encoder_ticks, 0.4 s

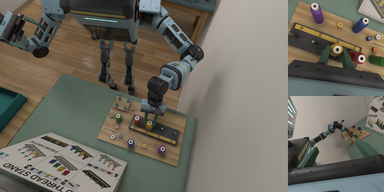R joints 55 33 27 131 -65 87 5, 381 -245 315, 26 96 -11, 89 -28 -36, 110. L joints 91 52 -57 101 -125 75 36, 631 306 67, 53 -6 -85, -11 -99 0, 33. Torso joints 357. Base. Camera 860 259 778, -47 1 -88, -9 99 6
2674,2425,2356,3535,1312,3042,2104,110,3083,2640,1398,3194,626,2902,2463,33,357,0,0,2048

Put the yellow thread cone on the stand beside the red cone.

2674,2425,2356,3535,1312,3042,2104,110,3082,2641,1398,3195,625,2900,2464,54,356,0,0,2048
